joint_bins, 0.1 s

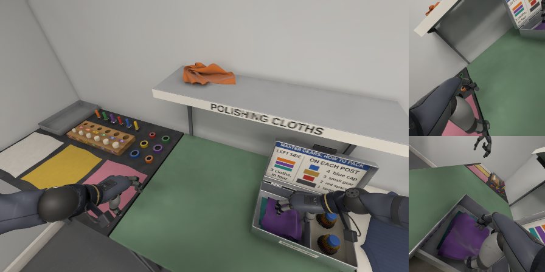R joints 66 72 -111 95 -38 27 86, 414 -318 54, 4 10 -99, 38 92 10, 70, tips 15 4 124, 24 89 126, 6 89 125, -10 40 66, -22 39 60. L joints 90 77 -124 133 26 -36 62, 415 242 173, 8 -4 -100, -90 43 -9, 71, tips 15 -4 124, 24 -90 125, 6 -90 125, -10 -40 66, -21 -39 59. Torso joints 803. Head 0 43. Camera 133 0 720, 73 0 -68, 0 -100 0

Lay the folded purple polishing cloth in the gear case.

129 129 128 129 127 128 129 185 128 128 128 128 128 128 128 128 128 128 128 128 128 128 128 128 128 128 128 128 128 128 188 128 128 128 128 128 128 128 128 128 128 128 128 128 128 128 128 128 128
